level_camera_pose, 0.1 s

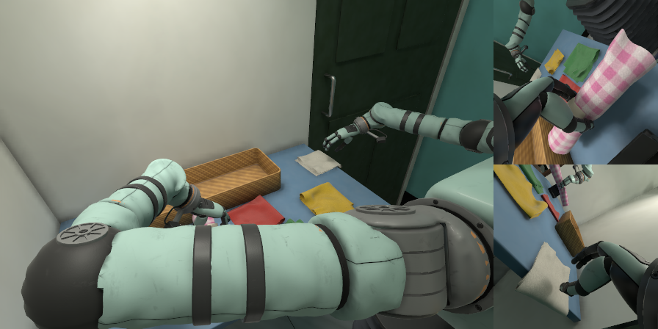R 284 528 853, -47 87 15, -85 -41 -32, 40, tips 12 13 105, 18 66 105, 3 66 105. L -127 489 436, -16 99 2, -91 -14 -39, 39, tips 14 -9 104, 17 -60 106, 3 -61 106. Base. Camera 1370, -5 56 83, 100 8 0
R571632463453587515415459468040t500500500i500500500m500500500 L468622359484599502409486461039t500500500i500500500m500500500 B500500500

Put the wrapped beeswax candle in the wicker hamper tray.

Rm500499500 L468618360481598508411486457024t500474495i500516496m500509497
